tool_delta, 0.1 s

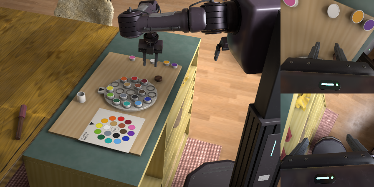R 438 1014 1630, -6 96 27, 98 1 20, 110. L 63 1038 1600, 0 100 0, 99 0 -11, 42. Base. Camera 1100, 1 61 80, 100 -2 0

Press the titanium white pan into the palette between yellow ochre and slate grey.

R500500500 L547506506500500503500 B500500500
